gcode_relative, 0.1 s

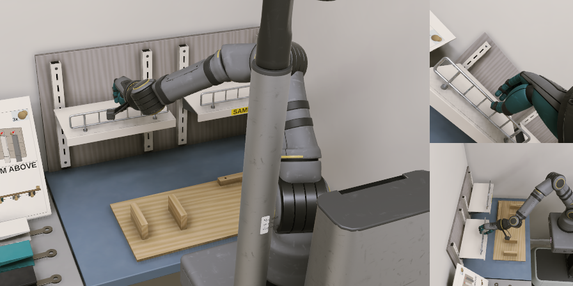R 613 174 1048, 51 0 -86, 86 0 51, 13, tips 13 27 105, 17 52 105, 3 52 105. Base. Camera -694 539 1775, 77 -37 -53, -41 -91 4

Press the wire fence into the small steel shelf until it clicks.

G91 G1 X1.0 Y0.0 Z-3.2 A0.0 B0.2 C0.0 S12.9
